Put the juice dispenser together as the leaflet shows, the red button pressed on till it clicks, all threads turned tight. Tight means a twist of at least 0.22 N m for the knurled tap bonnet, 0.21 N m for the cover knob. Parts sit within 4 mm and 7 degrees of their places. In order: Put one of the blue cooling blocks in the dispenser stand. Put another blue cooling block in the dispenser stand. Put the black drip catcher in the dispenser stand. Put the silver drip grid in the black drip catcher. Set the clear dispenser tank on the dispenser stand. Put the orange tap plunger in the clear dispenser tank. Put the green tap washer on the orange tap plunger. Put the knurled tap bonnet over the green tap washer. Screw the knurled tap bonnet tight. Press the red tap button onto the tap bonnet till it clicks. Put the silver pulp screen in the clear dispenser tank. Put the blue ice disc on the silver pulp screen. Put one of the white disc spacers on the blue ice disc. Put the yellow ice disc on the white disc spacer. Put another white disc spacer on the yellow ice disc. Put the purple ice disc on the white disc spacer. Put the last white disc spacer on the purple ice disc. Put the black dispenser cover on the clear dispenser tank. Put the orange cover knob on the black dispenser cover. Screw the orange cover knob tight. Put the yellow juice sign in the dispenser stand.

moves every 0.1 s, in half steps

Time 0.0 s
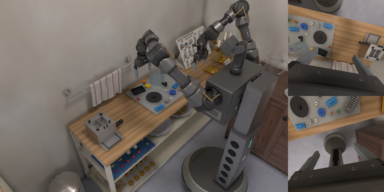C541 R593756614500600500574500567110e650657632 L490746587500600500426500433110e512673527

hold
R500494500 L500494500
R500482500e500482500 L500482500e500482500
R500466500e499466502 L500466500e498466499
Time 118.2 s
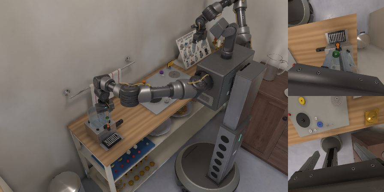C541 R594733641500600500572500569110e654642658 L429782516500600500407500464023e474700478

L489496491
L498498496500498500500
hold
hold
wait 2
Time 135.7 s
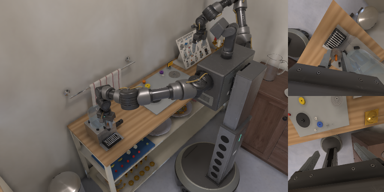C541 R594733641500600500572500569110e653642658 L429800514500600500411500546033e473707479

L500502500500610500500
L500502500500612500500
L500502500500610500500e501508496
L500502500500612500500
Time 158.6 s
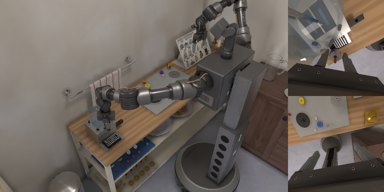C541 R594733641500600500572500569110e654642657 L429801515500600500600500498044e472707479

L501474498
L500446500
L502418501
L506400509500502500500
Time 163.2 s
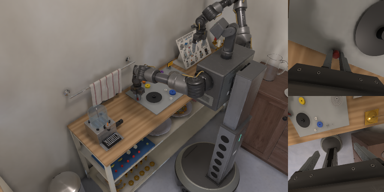C541 R594733641500600500572500569110e654642658 L476835618500600500583500444021e493732568

hold
hold
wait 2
L499476494500496500500
L496452488500490500500
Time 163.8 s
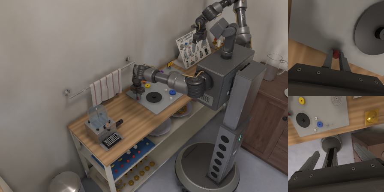C541 R594733641500600500572500569110e654642658 L476832617500600500584500445021e492731567

L484442463500472500500
L473448436498454499500
L464452421499442497500
L463458419501438498500
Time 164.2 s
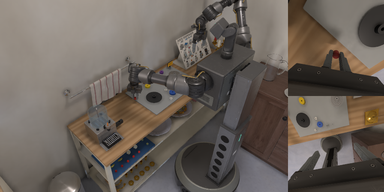C541 R594733641500600500572500569110e654642658 L470821604500600500597500477021e481723554

L462462417500436500500
L465462416498436499500
L465462416498436499500
L464462418500438500500e472478416
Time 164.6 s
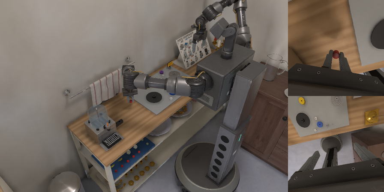C541 R594733641500600500572500569110e654642658 L462813587500600500597500524021e472719534

L464464418500438500500e478476418
L464462418498438499500e483480421
L464462418498438499500e488470425
L462464417498436499500e493472425
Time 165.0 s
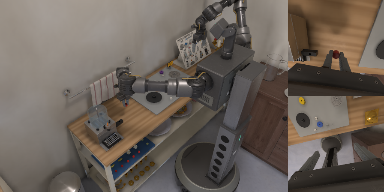C541 R594733641500600500572500569110e654642657 L454805569500600500576500564021e469714517

L464462418500436500500e496468423
L465464416499436502500e501468431
L464462418500438500500
L464462418498438499500e506478434
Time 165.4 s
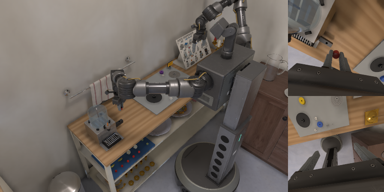C541 R594733641500600500572500569110e654642658 L446797551500600501539499592021e468708501

L462462417498436499500e509474436
L462462417499436502500
L462462417499436502500e512484443
L465462419500438500500e513482448
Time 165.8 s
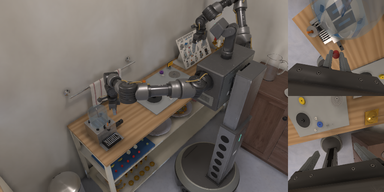C541 R594733641500600500572500569110e654642658 L438789534500600500493500600021e471704487

L466464422500440500500e513482456
L469468428498446499500
L472474441498456499500
L479478452500464500500e508486481
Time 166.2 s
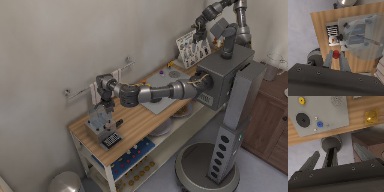C541 R594733641500600500572500569110e654642658 L432783520501600500457500590021e473701479

L485484466499474502500
L491488477499482502500
L496494488
hold
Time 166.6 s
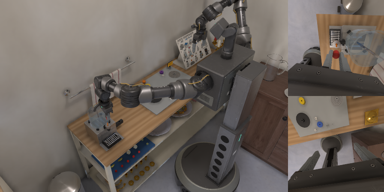C541 R594733641500600500572500569110e654642657 L430781515500600500447500585021e474699476

hold
hold
hold
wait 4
L495514497
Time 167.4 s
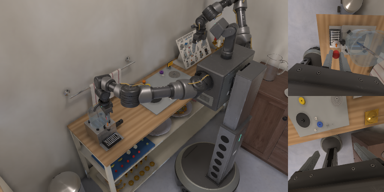C541 R594733641500600500572500569110e654642657 L430781515500600500447500585021e474699476

L490528493
L490532493
L493528496
L497520498
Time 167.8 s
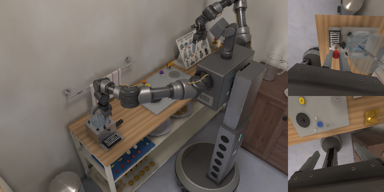C541 R594733641500600500572500569110e654642657 L428786514500600500447500585021e474702477

L499516497
L500512500
L500512500
L500512500
